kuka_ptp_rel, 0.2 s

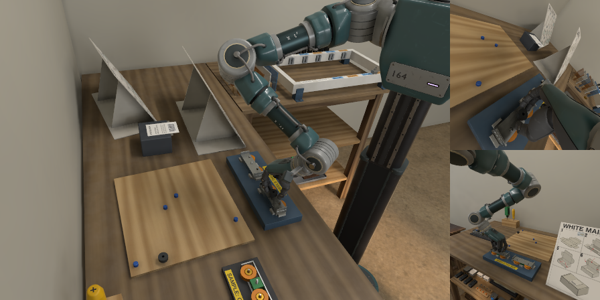R joints 70 38 -124 118 58 -97 -168, 309 -200 66, 0 -1 -100, -14 -99 1, 29, tips 15 25 124, 24 69 126, 6 69 125, -10 41 65, -21 39 60. Torso joints 883. Base. Camera 968 119 754, -63 -49 -60, -64 77 4

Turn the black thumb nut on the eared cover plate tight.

PTP_REL {A1 0.09, A2 0.10, A3 -0.07, A4 0.12, A5 -0.03, A6 0.06, A7 -0.28}
GRIP(28.8)
